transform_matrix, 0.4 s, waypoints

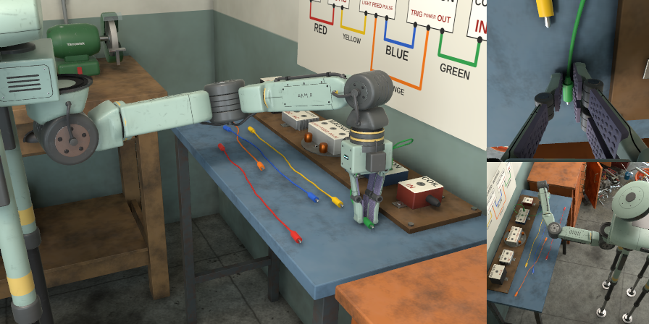R 763 -291 20, -1 -12 -99, 100 -6 0, 12. Base. Camera 235 -1085 542, 30 86 -41, 94 -33 -1
matrix: 0.058 0.998 -0.012 0.763 0.991 -0.059 -0.122 -0.291 -0.122 -0.005 -0.993 0.020; gripper: 0.012
base: 0.000 0.000 0.000

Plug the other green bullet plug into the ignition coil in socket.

matrix: 0.078 0.997 0.012 0.764 0.990 -0.076 -0.114 -0.291 -0.113 0.020 -0.993 0.050; gripper: 0.000
